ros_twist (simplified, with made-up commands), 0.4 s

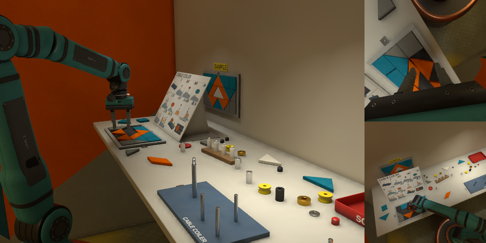R 467 162 72, 0 1 -100, -75 66 0, 48. Camera -245 -1051 389, 64 74 -22, 75 -66 -3

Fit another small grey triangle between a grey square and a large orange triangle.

twist: {linear: {x: -0.100, y: -0.243, z: -0.003}, angular: {x: 0.00, y: 0.00, z: -0.75}}
gripper: {position: 0.048}
